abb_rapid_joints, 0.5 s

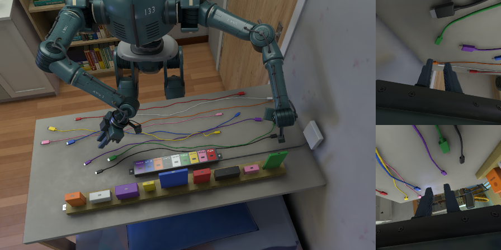R joints 100 7 -120 83 78 -96 -31, 522 -133 86, 25 -62 -74, 95 29 8, 23. L joints 98 55 -128 54 99 -103 -21, 392 566 71, -59 18 -78, -26 -97 -2, 23. Torso joints 410. Base. Camera 1057 194 1052, -53 1 -85, 1 100 0
T_ROB_R: MoveAbsJ [100.4,6.9,-120.5,83.0,78.0,-96.1,-30.5], vmax, fine, tool0;
T_ROB_R: g_MoveTo 23.2;
T_ROB_L: MoveAbsJ [98.2,55.3,-128.4,54.2,98.7,-103.3,-20.7], vmax, fine, tool0;
T_ROB_L: g_MoveTo 23.4;
Set_torso [410.1];
Set_base [0.0,0.0,0.0];

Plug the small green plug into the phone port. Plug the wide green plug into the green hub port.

T_ROB_R: MoveAbsJ [95.6,-0.9,-123.6,73.7,72.6,-91.7,-42.5], vmax, fine, tool0;
T_ROB_L: MoveAbsJ [90.5,48.1,-129.1,41.7,98.5,-104.5,-28.7], vmax, fine, tool0;
Set_torso [408.9];
Set_base [-0.2,0.2,0.0];
